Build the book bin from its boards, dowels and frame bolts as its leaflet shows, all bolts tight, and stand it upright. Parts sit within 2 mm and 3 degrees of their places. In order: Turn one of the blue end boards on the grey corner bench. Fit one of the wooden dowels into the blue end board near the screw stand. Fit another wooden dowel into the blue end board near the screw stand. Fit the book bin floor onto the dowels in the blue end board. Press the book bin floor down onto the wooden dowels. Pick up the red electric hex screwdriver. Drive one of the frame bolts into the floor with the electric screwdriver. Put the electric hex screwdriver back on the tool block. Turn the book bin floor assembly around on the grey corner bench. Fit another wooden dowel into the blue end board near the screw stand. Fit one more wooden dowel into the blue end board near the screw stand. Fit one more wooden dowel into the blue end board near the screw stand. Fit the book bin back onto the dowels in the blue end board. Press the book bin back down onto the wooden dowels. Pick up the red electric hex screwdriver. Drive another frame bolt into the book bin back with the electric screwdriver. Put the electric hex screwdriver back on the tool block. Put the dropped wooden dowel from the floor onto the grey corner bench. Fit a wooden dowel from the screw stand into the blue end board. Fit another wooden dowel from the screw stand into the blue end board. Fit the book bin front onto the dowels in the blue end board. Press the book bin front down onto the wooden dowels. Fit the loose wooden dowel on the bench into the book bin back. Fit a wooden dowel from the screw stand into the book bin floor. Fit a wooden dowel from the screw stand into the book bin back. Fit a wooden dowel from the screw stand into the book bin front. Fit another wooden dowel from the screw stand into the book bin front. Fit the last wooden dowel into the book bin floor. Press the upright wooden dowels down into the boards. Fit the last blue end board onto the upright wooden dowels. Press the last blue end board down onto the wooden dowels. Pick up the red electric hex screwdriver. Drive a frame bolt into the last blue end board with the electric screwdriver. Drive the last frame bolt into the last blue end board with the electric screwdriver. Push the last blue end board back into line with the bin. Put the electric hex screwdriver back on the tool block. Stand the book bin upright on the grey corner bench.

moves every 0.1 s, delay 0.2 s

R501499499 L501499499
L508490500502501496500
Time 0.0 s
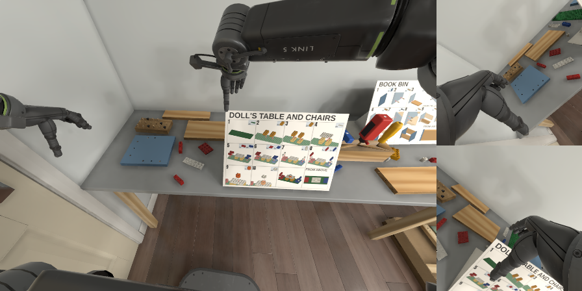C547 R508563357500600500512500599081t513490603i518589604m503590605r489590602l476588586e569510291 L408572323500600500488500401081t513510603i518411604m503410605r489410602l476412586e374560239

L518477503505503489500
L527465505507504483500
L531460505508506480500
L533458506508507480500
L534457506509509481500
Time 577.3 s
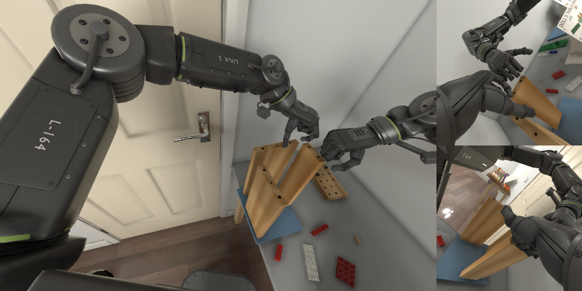C547 R571584313479598501402479504000t562572557i517535553m505534554r492531549l483532545e629554246 L557577328520598494406521528025t535498605i518455591m505466554r492469550l482469546e462521310

Lt502501499
Lt515504494i499510490
Lt517504493
Lt516503493i499509490
Lt514500493i499507489
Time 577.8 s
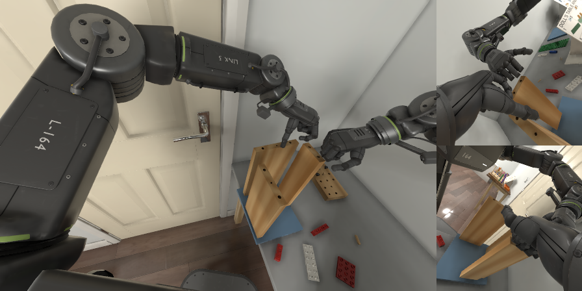C547 R571584313479598501402479504000t562572557i517535553m505534554r492531549l483532545e629554246 L557577328520598494406521528027t539503603i518461587m505466554r492469550l482469546e462521310

Lt514498493i499506489
Lt512498493i499505490
Lt512497492i500502492
Lt514496490i500500494
Lt504496498i500498496
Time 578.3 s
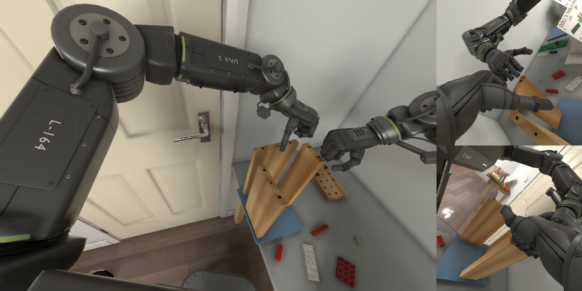C547 R571584313479598501402479504000t562572557i517535553m505534554r492531549l483532545e629554246 L557577328520598494406521528022t565504591i516473570m505466554r492469550l482469546e462521310

Lt508486493i500498496
Lt507474493i500498496
Lt501464496i500498496
Lt493461497i501498496
Lt488464495i500497496
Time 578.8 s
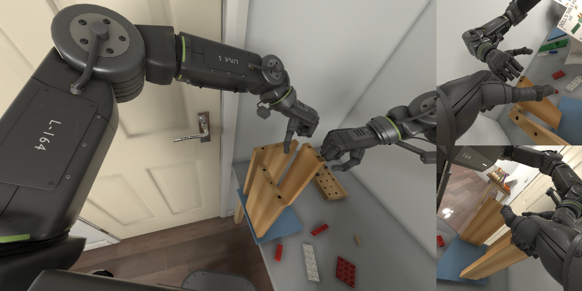C547 R571584313479598501402479504000t562572557i517535553m505534554r492531549l483532545e629554246 L557577328520598494406521528009t579490581i516472562m505466554r492469550l482469546e462521310

Lt491474493
Lt492483492i500497497
Lt494490494i501497497
Lt493494497i501497497
Lt492494497
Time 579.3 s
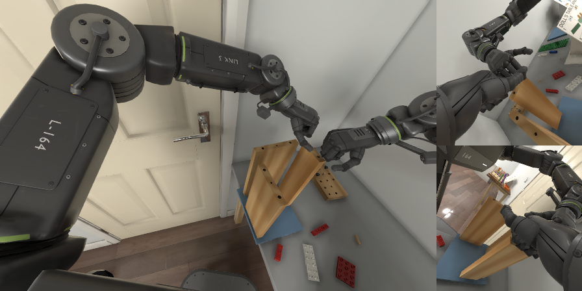C547 R571584313479598501402479504000t562572557i517535553m505534554r492531549l483532545e629554246 L557577328520598494406521528000t570442573i516468556m505466554r492469549l482469546e462521310

Lt494494495
Lt498494492
Lt501495491
L499500499t501496492
R498502500 L501504499
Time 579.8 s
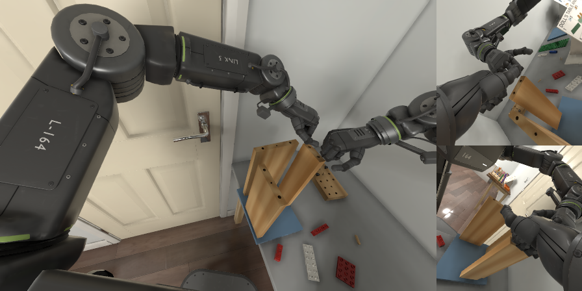C547 R571584313479598501402479504000t562572557i517535553m505534554r492531549l483532545e629554246 L557577328520598494406521528000t560432566i517465553m505466554r492469549l482469546e462521310

R498504501 L503509498
R499506501 L504513498
R499506501500499500500 L504514499
R499506501 L504515499
R498506501 L504515498500499500500
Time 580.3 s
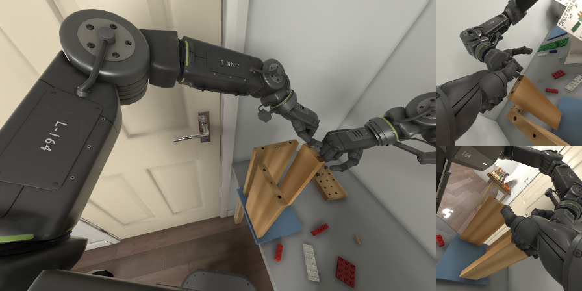C547 R571585313479598501402479504000t562572557i517535553m505534554r492531549l483532545e629555247 L558579328520598494406521528000t561428558i517465553m505466554r492469549l482469546e463523310

R498506500500500499500 L505515498
R499506499 L505514498
R499507499 L503513498e505514504
R499509499 L501511499e501513504
R499510500499500500500m500499501 L500511500e501512504
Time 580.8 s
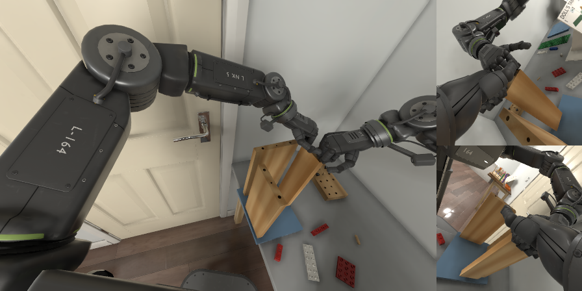C547 R571588314480598501402480503000t562572557i517535553m505534553r492531549l483532545e628555247 L561587328520598494406521528000t561428558i517465553m505466554r492469549l482469546e466527312

R499510500 L499512500500500501500e502510503
R500510500m500500502 L500512500
L500512500m500500501
R500508500m500501503
Rm500502503
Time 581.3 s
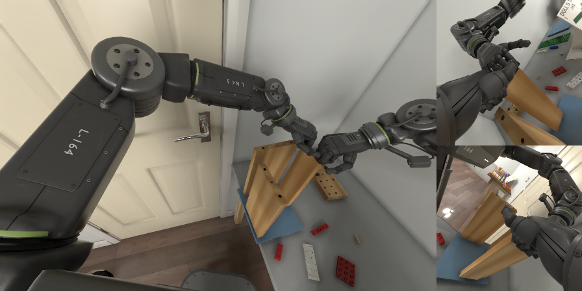C547 R571589315479598501402479503000t562572557i517535553m505533553r492531549l483532545e629556248 L562589328520598495406521527000t561428558i517465553m505466553r492469549l482469546e466530313

hold
R500507500
Rm499502504 Lm499499502
R500508500m499501504 L500511500
R499511500m499500504 L500514500m500498502
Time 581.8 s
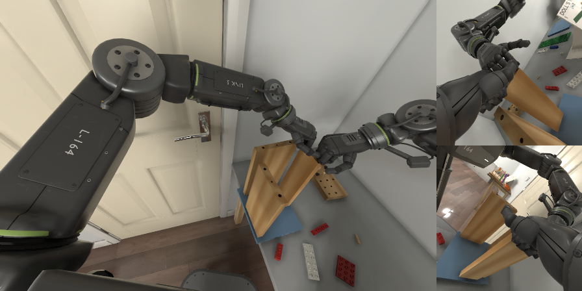C547 R571590315479598501402479503000t562572557i517535553m505534553r492531549l483532545e629556249 L562589329521598495406522527000t561428558i517465553m505467553r492469549l482469546e466530314

R499515500m500499503 L500517500
R499516500m501498503 L500518500
R500515500m501499502 L500518500m501499502
R500515500m502499502 L500518500m501500502
R501515501m501501502 L501518500m501501502
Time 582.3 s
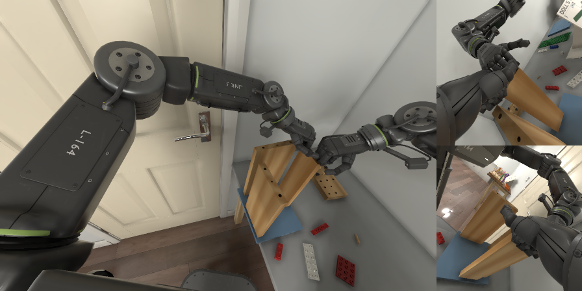C547 R571591315479598501402478503000t562572557i517535553m504533554r492531549l483532545e629556249 L562591329522598495406522527000t561428558i517465553m504465554r492469549l482469546e466531315

R501513501m501502502 L501519501m500503501
R501511501m499503502 L501519501m500503499
R501510501m498504502 L501520501m499503498
L501519501m498501496
R500513501m497501502 L500516501m498499496e503509502
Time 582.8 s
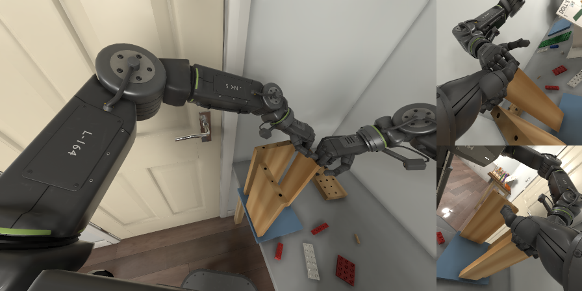C547 R571591315479598502402479503000t562572557i517535553m506534553r492531549l483532545e630557249 L562591329522597496407523527000t561428558i517465553m505467555r492469549l482469546e466532315

R500516500m498499503 L500513501m498497497e502509502
R500517500m499496502 L499512501m499495499
Rm500495501 Lm501495501
Rm502495500 Lm502497502
Rm504496501 Lm503501504
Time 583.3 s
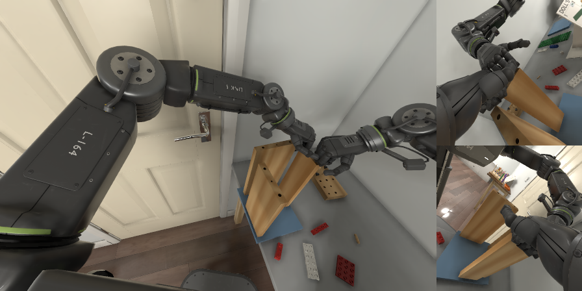C547 R571591315478598502402478503000t562572557i517535553m503535554r492531549l483532545e629557249 L562591329521598495406522527000t561428558i517465553m503465552r492469549l482469546e466533315

Rm504499502 Lm503503503
Rm503503503 Lm502505501
Rm500506503 Lm500506498
R502516501m498507503 L502511502m497507496
R502512501m496507503 L501506502m496505495
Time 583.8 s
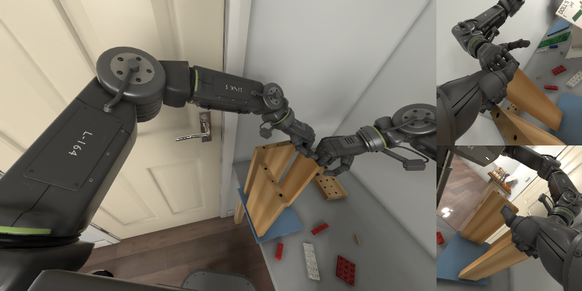C547 R571591315479598502402479503000t562572557i517535553m507531552r492531549l483532545e630557249 L562591329521598495406522528000t561428558i517465553m507465556r492469549l482469546e466533316

R501507501m497505503 L500498501m496501494
R500500501m497501504 L497486501m496497496
R498492500m497496502 L493474500m499495500
R496480499m499494499 L479467496m501494502
R496469498m501493497 L464469491m503497503
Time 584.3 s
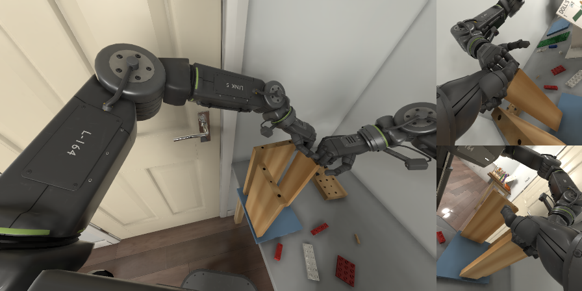C547 R571591315478598501402478503000t562572557i517535553m503539554r492531549l483532545e628556248 L561590328519598495406520528000t561428558i517465553m502470550r492469549l482469546e465531314

R498470497500500503500m503497498 L451475489m502500502
R500479498500500507500m502500499 L444481489
R501486499500500510500 L441487490
R501489500500500511500 L440491489
R501489499500500512500 L439494489
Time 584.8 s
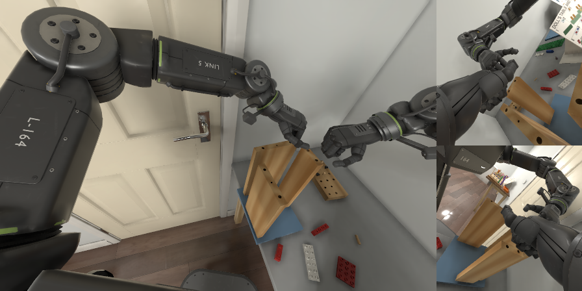C547 R571582314478597500403478503000t562572557i517535553m504532554r492531549l483532545e628554247 L549579326520598495406520527000t561428558i517465553m504466553r492469549l482469546e450521311

R500489499501500512500 L438495488
R500489499501500512500 L438496488
R500489499501500511500 L438497488
R501489499500500511500e501499499 L438497489
R500490499500500511500e500499500 L441497489
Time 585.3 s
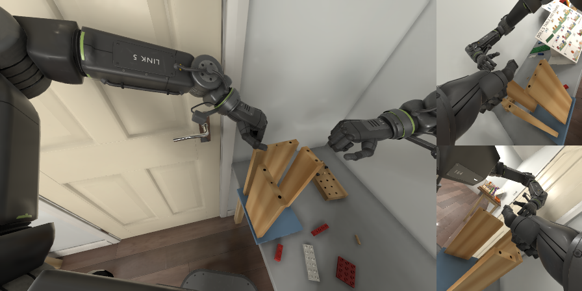C547 R571577314461592501408461503000t562572557i517535553m504534553r492531549l483532545e629555245 L523575321520598495406521527000t561428558i517465553m504466553r492469549l482469546e425517304

R500493499 L458498492
hold
R500499499
hold
hold
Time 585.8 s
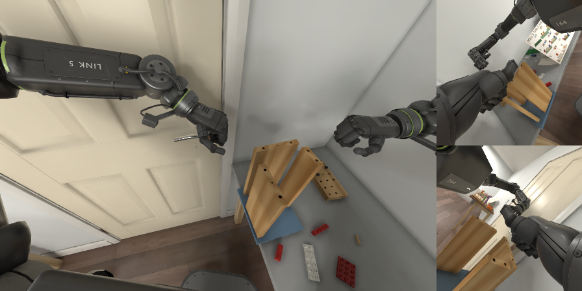C547 R571572314448585501415448503000t562572557i517535553m504534553r492531549l483532545e630555245 L501574317520598495406521527000t561428558i517465553m504466553r492469549l482469546e407519295

Rt499500500
Rt505494505i500495510m500500501
Rt509475520i500500534m501501503r500500501
Rt500454536i499525550m501502506r500501503l500500501
Rt474439540i499554540m501501505r500502505l500500503 L499500499
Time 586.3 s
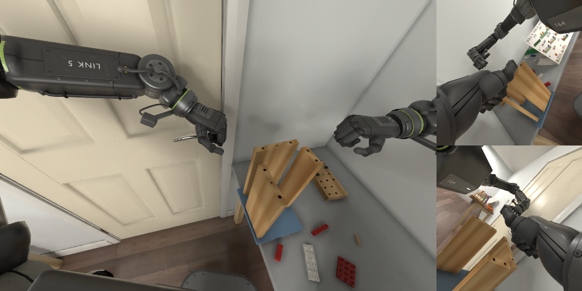C547 R571572314448585501415448503000t562571558i517534555m504534553r492531549l483532545e629555244 L500574317519598494406520528000t561428558i517465553m504466553r492469549l482469546e406519295

Rt447441529i497552519m500502506l500501503
Rt447458512i496534501r500501503
Rt469478501i497513497l500501502
Rt492490498r500500501
Rt497497499
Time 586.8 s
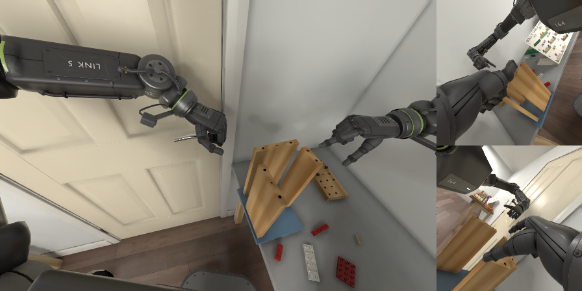C547 R571572314448585501415448503049t526498606i514585605m505536561r492533554l482532548e629555244 L500574317519598494406520528000t561428558i517465553m504466553r492469549l482469546e406519295

R500500500t497501500i499498500
R506506505497505499500t496507501i499493500
R515515511493511497500t499510499i500488492
R523523516490517496500t499512493i500490490
R529527518489519495500t500513488i501490487
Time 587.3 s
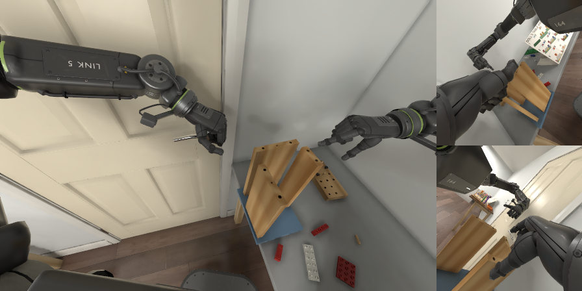C547 R572573315448585501415448504056t513492604i512584605m505536562r492533555l482533550e629555244 L500574317519598494406520528000t561428558i517465553m504466553r492469549l482469546e406519295

R534531518490520495500t500510488i501490492
R539535518491519495500t501511492i501489496
R542538516494517496500t501511496i501490499
R543542512497515497500t501510499i501495500
R542545506501510496500t501510500i501495500
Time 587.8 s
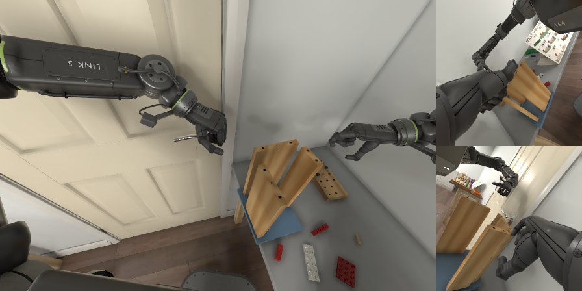C547 R585585323454589501417456534028t513510592i514565592m505536562r492533555l482533550e629556243 L500574317519598494406520528000t561428558i517465553m504466553r492469549l482469546e406519295

R539548500505506495500t500503500i500498499
R535551493507501494500t500502498i501492497m500500499r500501499l500500499
R530553486508497492500t500496499i500497500m500500501r500500501l500500501
R525553480507495490500t500501500
R521553475506493488500t500504500i500497500m500501500r500500501l500500501
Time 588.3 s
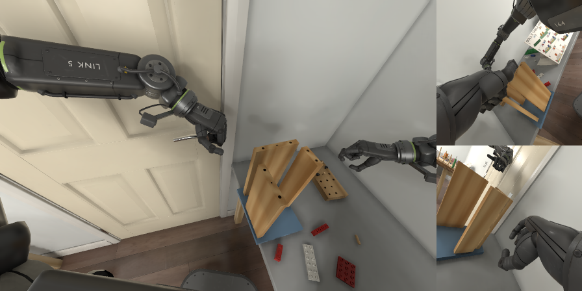C547 R603605326459591508420460545013t514521591i515557591m505536562r492533555l482533550e629560243 L500574317519598494406520528000t561428558i517465553m504466553r492469549l482469546e406519295

R518552471504492487500t501513496i502489495m500500498r500500498l500500498
R517550467501491487500t500502500i500501500m500501500r500501500l500500499
R516548464499491487500m500500501
R515546461498491486500r500500501l500500501
R514544458497491486500
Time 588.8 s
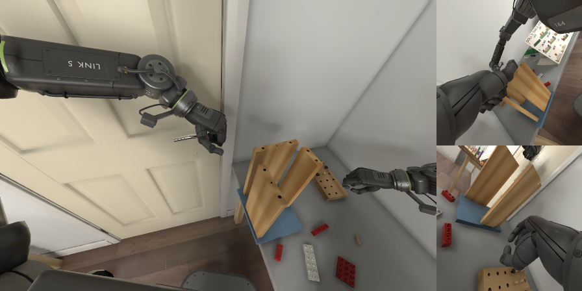C547 R613629315472595512411470533001t515528588i516548589m505537561r492534555l482533549e629564240 L500574317519598494406520528000t561428558i517465553m504466553r492469549l482469546e406519295

R513542456496491486500
R512536458495491488500
R511529462495492489500
R509521470495493491500
R506516476496495493500
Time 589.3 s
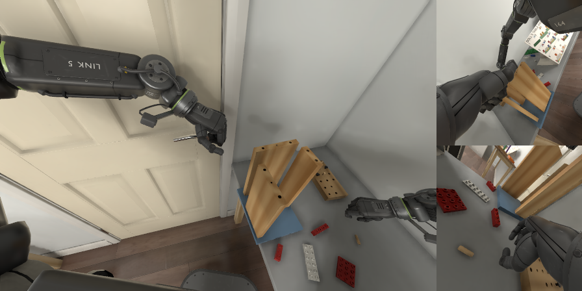C547 R621648298490599505403490521010t514524590i515555591m505537563r492534556l482533550e630565236 L500574317519598494406520528000t561428558i517465553m504466553r492469549l482469546e406519295

R504509485
R501504492
R500501497
hold
hold
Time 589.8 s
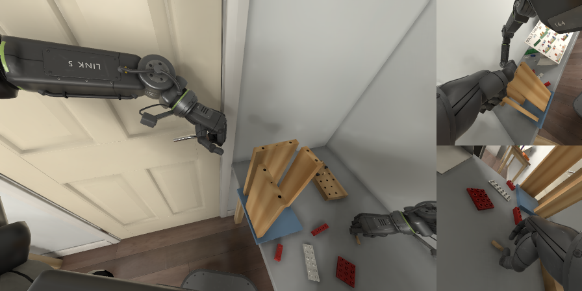C547 R624655288499600500401499515010t514524590i515555591m505537563r492534556l482533550e630565234 L500574317519598494406520528000t561428558i517465553m504466553r492469549l482469546e406519295

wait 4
R498499500
hold
hold
hold
R500505498
R501511496500500499500
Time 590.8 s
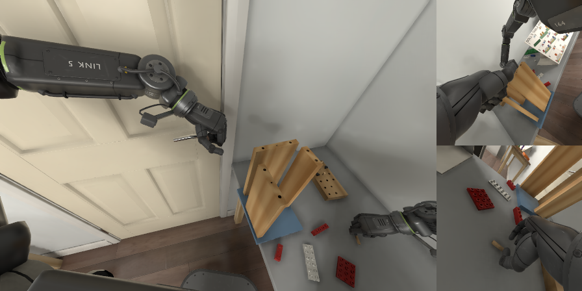C547 R624656288499600500401499515010t514524590i515555591m505537563r492534556l482533550e630565234 L500574317519598494406520528000t561428558i517465553m504466553r492469549l482469546e406519295

R501513496
R501511498
R500509499e499503508
R499507499
hold
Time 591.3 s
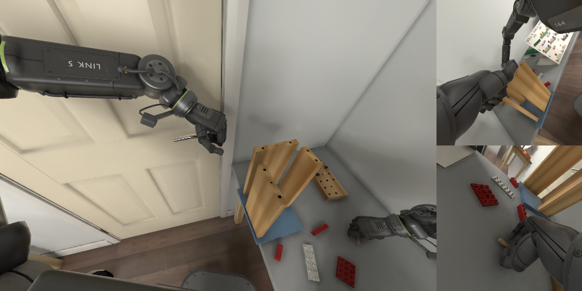C547 R625660288500600500401500515010t514524590i515555591m505537563r492534556l482533550e629567235 L500574317519598494406520528000t561428558i517465553m504466553r492469549l482469546e406519295

hold
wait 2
Rt500505500i500496501
hold
Ri500496501
Ri500495500
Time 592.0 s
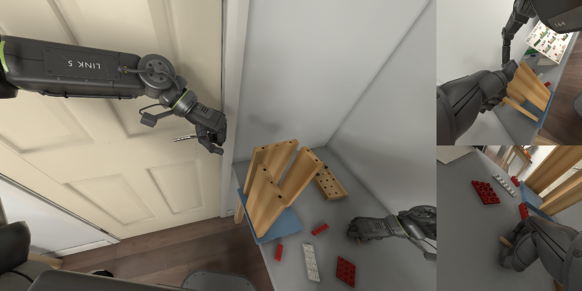C547 R625661288500600500401500515009t514524590i515555591m505537562r492534556l482533550e629567237 L500574317519598494406520528000t561428558i517465553m504466553r492469549l482469546e406519295

hold
Rt500501500i500495500
Rt500502500i500496501
Rt500503500i500496501
Rt500499500i500500501
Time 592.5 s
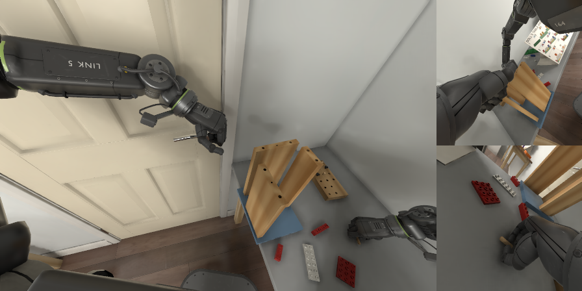C547 R625661288500600500401500515001t514529590i515548591m505537562r492534556l482533550e629567237 L500574317519598494406520528000t561428558i517465553m504466553r492469549l482469546e406519295

Rt501502498i501498498m500500499r500500499l500500499
Rt501503498i501497498m500500497r500500497l501500498
Rt501505498i501496498
Rm500500497l501500498
Rm500500497r500500498l500500498
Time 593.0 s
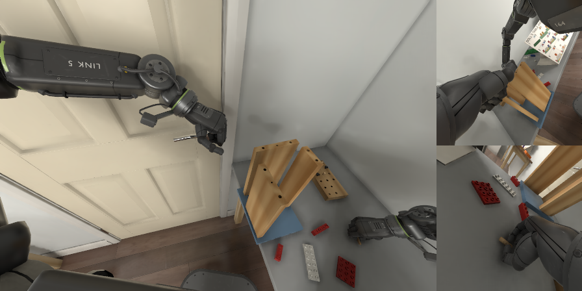C547 R625661288500600500401500515000t515529590i516546591m505537561r492534555l482533549e629567237 L500574317519598494406520528000t561428558i517465553m504466553r492469549l482469546e406519295

Rr500500498
Rm500500497r500500498l500500498
Rr500500498
hold
R499498499m500501498r500501498l500501499
R499494499
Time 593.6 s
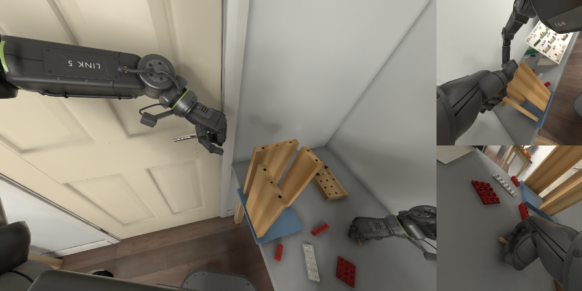C547 R625661288500600500401500515000t515530590i516546591m505537556r492534550l482533546e629567237 L500574317519598494406520528000t561428558i517465553m504466553r492469549l482469546e406519295

R499490500
R500488500
R499487499i500496498r499501499l500501499
R499488499
R499485499
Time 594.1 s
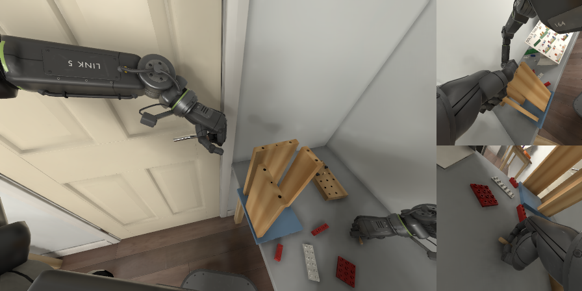C547 R625658288500600500401500515000t515530590i516546591m505538554r492534549l482534545e630566236 L500574317519598494406520528000t561428558i517465553m504466553r492469549l482469546e406519295

R499481500
R499482500
R499488499
hold
hold
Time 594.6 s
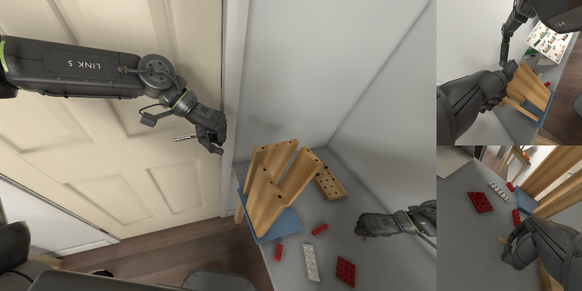C547 R624652288500600500401500515000t515530590i516546591m505538554r491535548l482535544e630562232 L500574317519598494406520528000t561428558i517465553m504466553r492469549l482469546e406519295

hold
R497495517506495499500
R495490534512491499500
R492483547517489499500
R490478550518490500500
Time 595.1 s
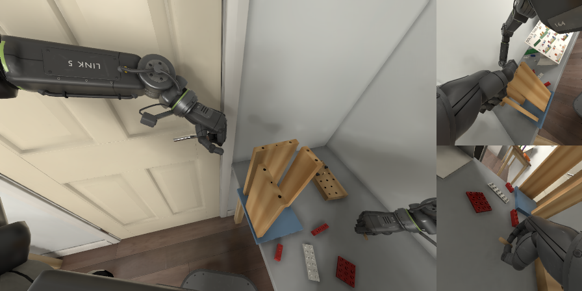C547 R624650291500600503401500512000t515530590i516546591m505538554r491535548l482535544e630562232 L500574317519598494406520528000t561428558i517465553m504466553r492469549l482469546e406519295

R488473550518490501500
R486469547518491502500
R485465543518492503500
R483461541518493504500
R482458537517494505500
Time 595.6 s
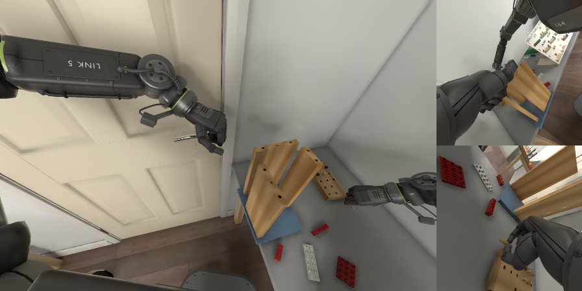C547 R620640313497596529400498496000t515530590i516546591m505538554r491535548l482535544e629564240 L500574317519598494406520528000t561428558i517465553m504466553r492469549l482469546e406519295

R480456534516494506500
R479454529516494507500
R478452526516494507500
R477450522516493508500
R476449518515493508500
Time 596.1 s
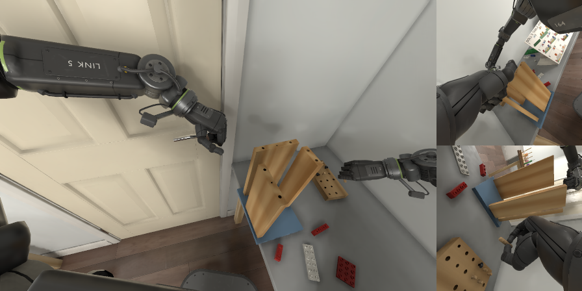C547 R611621329485585551401491486000t515530590i516546591m505538554r491535548l482535544e629563243 L500574317519598494406520528000t561428558i517465553m504466553r492469549l482469546e406519295

R474449513515492509500
R473449509515492509500
R471449504514490510500
R470449500514489510500e501491501
R467451495514488509500e500493499
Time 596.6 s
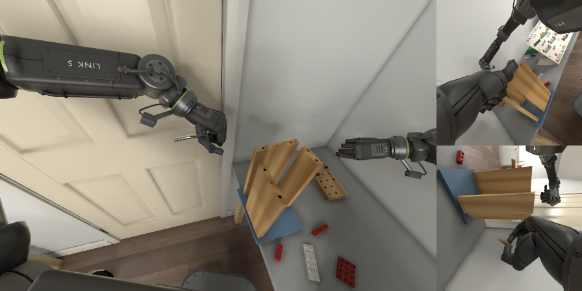C547 R600599337469569566405484472000t515530590i516546591m505538554r491535548l482535544e629561244 L500574317519598494406520528000t561428558i517465553m504466553r492469549l482469546e406519295

R465453491514488509500e501494498
R462457486514487509500
R461461482514486509500
R458468477514484508500
R456475472513483507500
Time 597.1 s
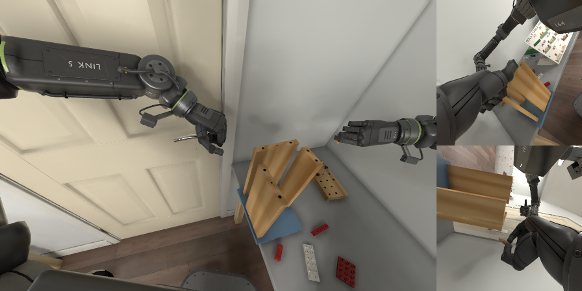C547 R585578334449549570415480452000t515530590i516546591m505538554r491535548l482535544e629558243 L500574317519598494406520528000t561428558i517465553m504466553r492469549l482469546e406519295

R454482468513483506500
R453489466512483506500
R453497464512483505500
R454503462511483505500
R455508461510484504500
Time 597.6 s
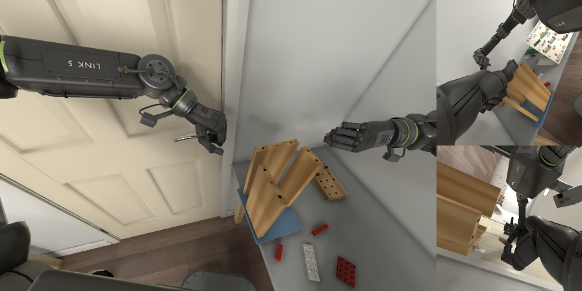C547 R567568323430532564429484431000t515530590i516546591m505538554r491535548l482535544e630558240 L500574317519598494406520528000t561428558i517465553m504466553r492469549l482469546e406519295

R457512459510484504500
R458515458510485504500
R461517457509485504500
R466516461508487504500
R472513466507489504500
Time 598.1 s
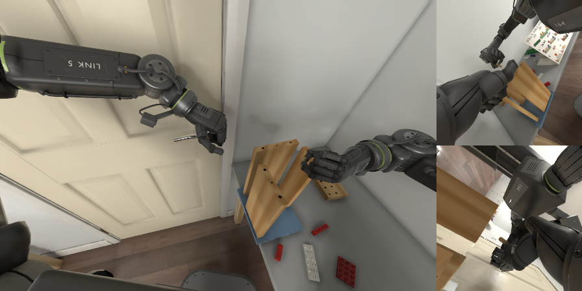C547 R546572304414516548450493414000t515530590i516546591m505538554r491535548l482535544e630560239 L500574317519598494406520528000t561428558i517465553m504466553r492469549l482469546e406519295

R478510473506492503500
R483508479504494502500
R490505486
hold
hold
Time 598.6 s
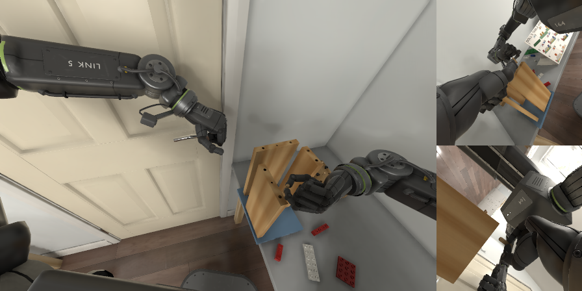C547 R535577291408508538462499407000t515530590i516546591m505538554r491535548l482535544e630562240 L500574317519598494406520528000t561428558i517465553m504466553r492469549l482469546e407519295

R499500499
hold
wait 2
R500502500500500503500
R500506502499500506500
R499508502499500506500t500503499i501495497
